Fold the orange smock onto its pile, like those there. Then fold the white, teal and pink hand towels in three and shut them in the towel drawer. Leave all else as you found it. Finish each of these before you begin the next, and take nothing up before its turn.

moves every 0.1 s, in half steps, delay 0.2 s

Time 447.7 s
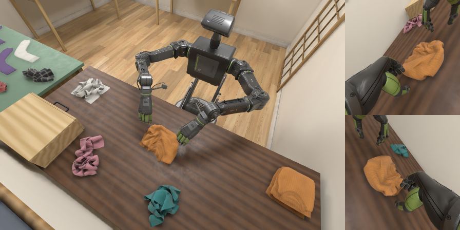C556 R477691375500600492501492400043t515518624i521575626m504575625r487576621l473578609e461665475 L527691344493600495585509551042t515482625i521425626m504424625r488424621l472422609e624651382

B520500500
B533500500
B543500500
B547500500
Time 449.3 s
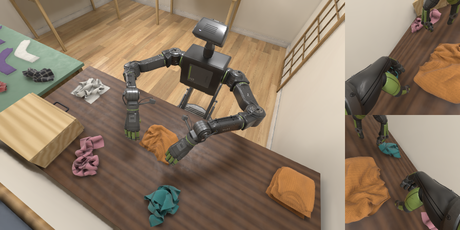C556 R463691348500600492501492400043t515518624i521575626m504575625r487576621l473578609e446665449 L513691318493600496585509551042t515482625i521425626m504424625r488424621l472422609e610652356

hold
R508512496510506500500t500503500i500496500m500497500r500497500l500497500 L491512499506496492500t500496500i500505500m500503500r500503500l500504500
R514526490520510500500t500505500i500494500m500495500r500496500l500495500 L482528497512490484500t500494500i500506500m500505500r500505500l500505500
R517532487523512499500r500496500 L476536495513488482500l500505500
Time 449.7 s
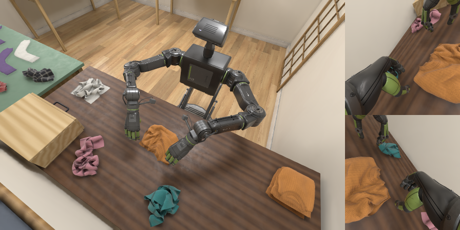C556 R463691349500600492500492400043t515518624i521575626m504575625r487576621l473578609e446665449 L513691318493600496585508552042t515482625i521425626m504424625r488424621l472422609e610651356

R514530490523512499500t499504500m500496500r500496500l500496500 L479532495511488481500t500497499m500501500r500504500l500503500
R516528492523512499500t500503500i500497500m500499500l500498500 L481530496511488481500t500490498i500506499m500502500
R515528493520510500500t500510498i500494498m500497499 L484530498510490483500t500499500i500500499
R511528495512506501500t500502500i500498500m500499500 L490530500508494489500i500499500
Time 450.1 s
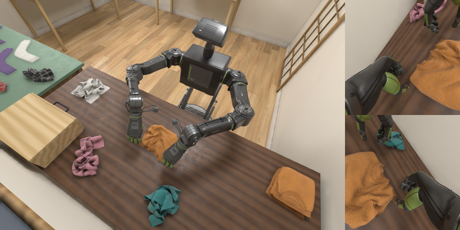C556 R466698347502600510492510401032t515523624i521570626m504570625r487571621l473572609e451664440 L508699317507600506580491559031t515476624i521431626m504429625r488429621l472428609e597652357

R506528499t500499500i500502500 L494526501
R503526500500502500500m500501501 L499524502t500503500
R502524501 L502524501
R502524501 L503524502t500501500
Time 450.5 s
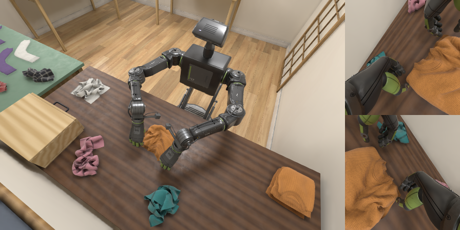C556 R468705346502598517488517402028t515526624i521568625m504569625r487570621l473572609e455665435 L506705316514598511577482561029t515475624i521431625m504430625r488430621l472428609e587655359

R500524503 L502524501
R502524501 L502526501
R502524501 L502524501
R502514501 L502512501
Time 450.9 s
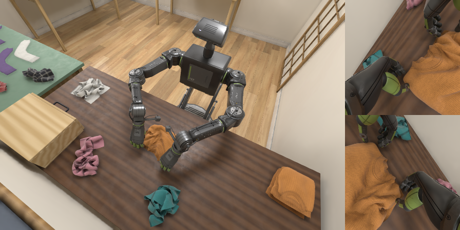C556 R468711346502598517487517402030t515524624i521569625m504569626r487570621l473572609e455669436 L506712317514598511577482561031t515476624i521431625m504430625r488430621l472428609e588659359

hold
hold
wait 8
R501498506t500504500i500495500m500494499r500496500l500495500 L504498505t500495500i500505500m500505500r500504500l500505500
R503498507 L505498506e507496500
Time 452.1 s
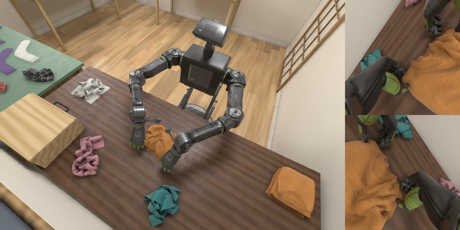C556 R468713346502598517487517402030t515524624i521569625m504569626r487570621l473572609e455670436 L506714316514598511577482561031t515476624i521431625m504430625r488430621l472428609e588660359

R501498508i500495500m500495500r500496500l500495500 L507498505t500495500i500506500r500504500l500505500e503492500
R501498508t500504500i500495500m500496500r500496500l500495500 L507498505t500496500i500506500m500505500r500504500l500505500
R501498508i500495500m500496500r500496500l500495500 L507498507t500496500i500506500m500505500r500504500l500505500
R504498508t500503500i500495500m500495500r500496500l500495500 L507496507t500496500i500506500r500504500l500505500
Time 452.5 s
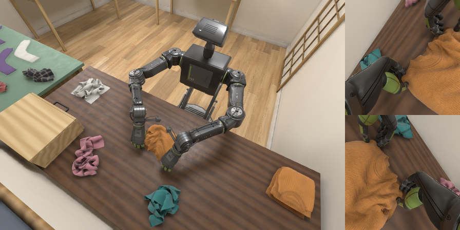C556 R468713347502599517487517402021t515528624i521564625m504564625r487566621l472567609e455670437 L507714317514598511577482561021t515471624i521436626m504435625r488434621l472433609e589659358

R504498508t500503500i500495500m500495500r500496500l500495500 L507498505t500496500i500506500m500505500r500504500l501505500
R501498508t500503500i500495500m500495500r500496500l500495500 L508498503t500496500i500506500m500505500r500504500l501505500
Rt499504500i500495500m500495500r500496500l500495500 Lt500495500i500507500m500505500r500504500l500505500
Rt499504500i500494500m500495500r500496500l500494500 L502498504t500495500i500507499m500505500r500504500l500505500
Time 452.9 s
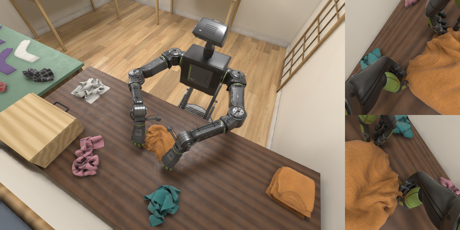C556 R468713348502599517487517402011t516532624i521558626m504557625r487560621l472560609e453670438 L509714318514598511577483561009t515466625i521444626m504442625r488440621l473440609e591658358

Rt500504500i500494500m500495500r500496500l500494500 Lt500495500i500508499m500505500r500504500l500505500
Rt500504500i500494499m500495500r500496500l500494500 Lt500495500i500506498m500505500r500504500l500505500
Rt500504500i500493498m500495500r500496500l501495500 Lt500494500m500506500r500505500l500505500
Rt500505500m500494500r500496500 Lt500493499m500506499r500505500l500505500
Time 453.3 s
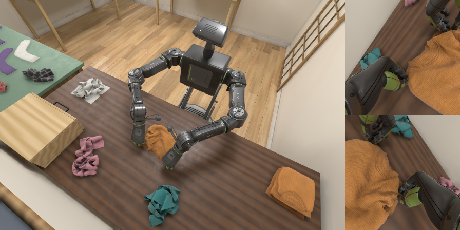C556 R468713348502598517487517402001t515535624i521552626m504552626r487555621l472553609e453670438 L509714318514598511577483561000t515462625i521451625m504448626r488445621l472446609e591658358

Rt500506500r500495500 Lt500492499r500505500
Rt500507499m500497499r500495500 Lt501492499i500501500m500501500r500505500
Rt501512496i499494498m501496498r500495500 Lt503480493i499509497m500504498
Rt503528488i498485494m501492495 Lt505465482i498517491m501509495
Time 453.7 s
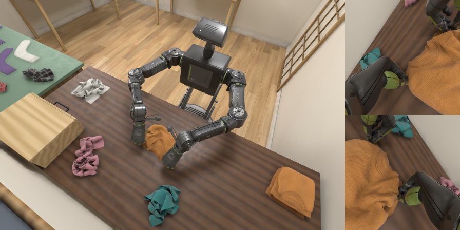C556 R468713348502598517487517402000t515536626i522550626m504548626r487550621l473549609e453670438 L509714318514598511577482561000t514461626i521452625m504452626r488450622l472451609e591658358

Rt506541477i497477489m501488493 Lt507456472i496525486m501512492
Rt506544474i497475487m501488493 Lt507460474
Li496526486m499512493
Lt507464476
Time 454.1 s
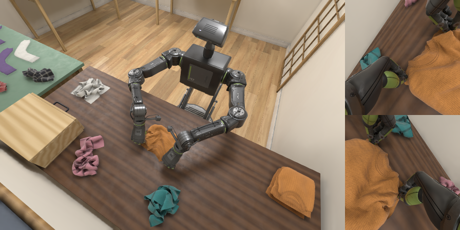C556 R468713348502598517487517402000t515539624i522550626m505543623r487547621l473549609e453670438 L509714318514598511577482561000t514453623i522450626m505452625r488453622l472451609e591658358

R500492503 L503492502
R502482504e499488502 L504482505
R503474507i497474486e498482499 L505474506
R501472506 L506472509
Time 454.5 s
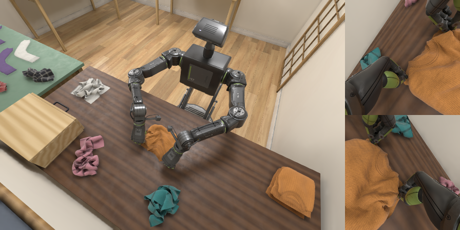C556 R468713348502598517487517402000t515540624i521551626m505542623r487547621l473549609e453670438 L509713318514598511577482561000t514452623i522451625m505452625r488453622l472451609e592658358

R501472506500498500500 L506472509
R501472506 L506472509
R501470508496500499500 L509470511496498502500t507464477
R503468512490500500500 L510468514493498507500
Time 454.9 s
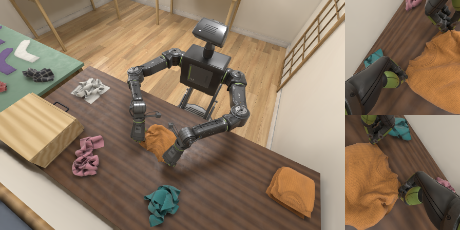C556 R468707349502598517488517402000t515541624i522551626m505542623r487547621l473549609e453667439 L510708320514598511577483561000t514452623i522451625m505452625r488453622l472451609e593655358

R505468513486500502500 L510468517492500511500
R505468513485500504500 L510468520491500513500t501502501i499501500m499499500r500497500l500496500
R505466513484500501500 L510466520491500513500
R503466512484500501500 L512468518491500513500t501502501m499498500
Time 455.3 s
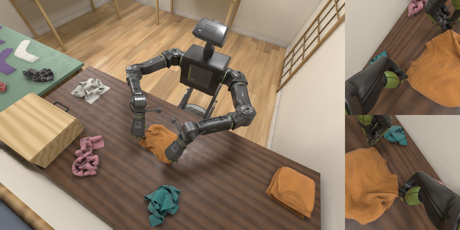C556 R469700352501600508488508401000t515541624i522551626m505542623r487547621l473549609e449665444 L511700323506600505578492563000t514453623i522450626m505452625r488452621l472451609e601652357

R502474511489500502500 L510474514493500510500t501497499m500500499
R503488507494500501500 Lt502494498i499505498e512490501
R502496501 L502496504t501494497
Lt501497499i499503499
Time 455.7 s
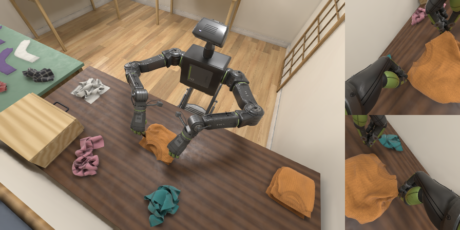C556 R469695353500600500488500401000t515541624i522551626m505542623r487547621l473549609e447664448 L513695326500600500578500563000t514455624i522448626m504450625r488450622l472447609e607649357

Lt501500499i500502499m500499500
hold
hold
Lt500498499m499500500
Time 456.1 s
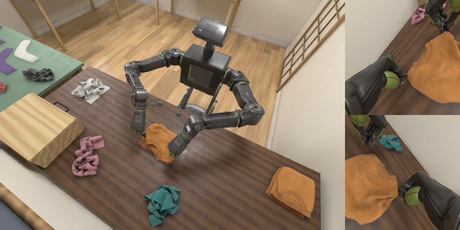C556 R469695353500600500488500401000t515541624i522551626m505542623r487547621l473549609e447664448 L513696326500600500578500563000t514456624i522448626m504450625r488450622l472447609e607649357

Lm500501500
R503494500 L498500499t500499499m500499500r500499500l500499500
R506484492500498500500 L489502492503496495500t500507501i500494501m499492501r499492501l499492501
R507474483 L482506487506494492500t500519501i501483501m500482501r499482501l500485501
R508470479500498500500 L479508485507492490500t500525501i500478501m499479501r500478501l500483500
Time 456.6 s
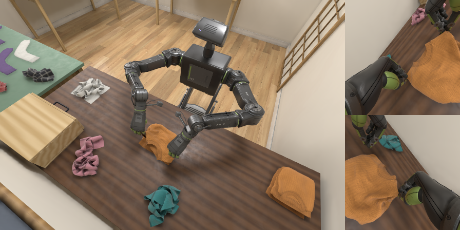C556 R469695353500600500488500401000t515541624i522551626m505542623r487547621l473549609e447664448 L512696325500600500578500563000t514456623i522448626m504450625r488449622l472447609e607649357

R510470480500496500500 L480508483509492491500i499481500m501486500r501485499l501484499
R511470481 L482504484507492493500t501511500i499490499m501490500r501491499l500489499
R508470481499498502500 L482504484506492492500l500493499
R508470481499496502500 L479506485507492490500t501501500l500497500
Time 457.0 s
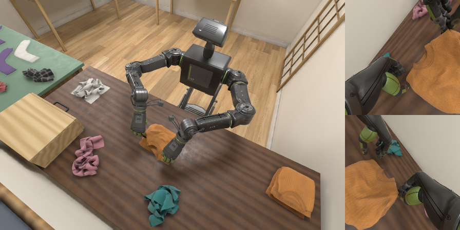C556 R471688348500600500491500400000t515541624i522551626m505542623r487547621l473549609e451661442 L507698321508599508573489568039t514481624i522425626m504428626r488427622l472426609e595650358

R509472484 L482508487507494493500
R506484492 L492504494t500499500i499501499
R504494498 L500498500
hold
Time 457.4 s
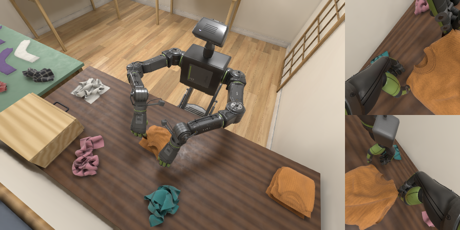C556 R472683344500600500492500400000t515541624i522551626m505542623r487547621l473549609e453658439 L504700319512598513569482570042t515482624i522425626m504425626r488425622l472423609e586651360

hold
hold
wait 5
R495508507 L499504504502492497500t500507500i500492500m500493499r500492500l500493500
R491520513 L495512507506484495500t500508500l500492500
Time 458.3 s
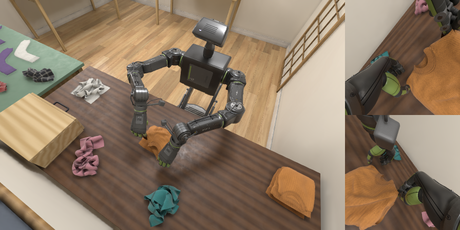C556 R473683344500600500492500400000t515541624i522551626m505542623r487547621l473549609e453658438 L504700319512599512569483570041t515481624i521426625m504425626r488425622l472423609e586651360

R486526517 L493516510507482493500l500494500
R486524517e486512520 L493514510507482493500
R488524516e487510518 L494514508507484493500e467504516
R490522515501500498500 L497514508506484495500
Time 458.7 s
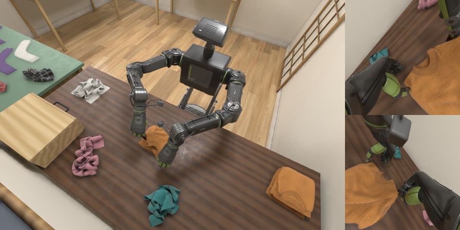C556 R470688346500600500492500400000t515541624i522551626m505542623r487547621l473549609e451661442 L503702320514597518561477576055t515488624i521418625m504418625r488418622l472415609e580653362

R494510508 L499514504502490497500
L500522503
L503522500
L504520501
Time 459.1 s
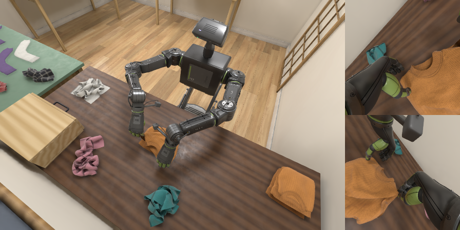C556 R468692349501600500492500400000t515541624i522551626m505542623r487547621l473549609e449663444 L502706321516596523553472580056t515489624i521418625m504418625r488418622l472416609e577654364

R503498502 L503520502
L503520502
L505512506
L508502513
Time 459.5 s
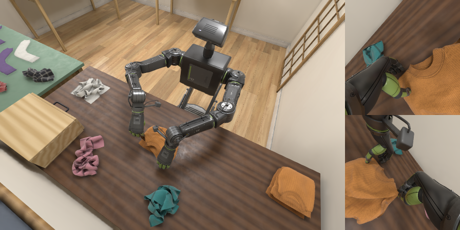C556 R468692349501600500492500400000t515541624i522551626m505542623r487547621l473549609e449663444 L502711321516596523553472580056t515489624i521418625m504418625r488418622l472416609e577656363

L511496515
L511496515
L510498514
L510498514
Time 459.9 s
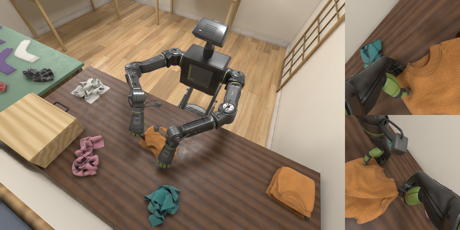C556 R468692349501600500492500400000t515541624i522551626m505542623r487547621l473549609e449663444 L503713323516596523553473580056t515489624i521418625m504418625r488418622l472416609e580656362

L512498514
L510498514
L507498510
hold
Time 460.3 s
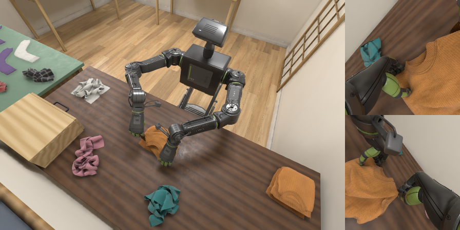C556 R468692349501600500492500400000t515541624i522551626m505542623r487547621l473549609e449663444 L505713326516596523553473580056t515489624i521418625m504418625r488418622l472416609e584655360

hold
hold
hold
hold
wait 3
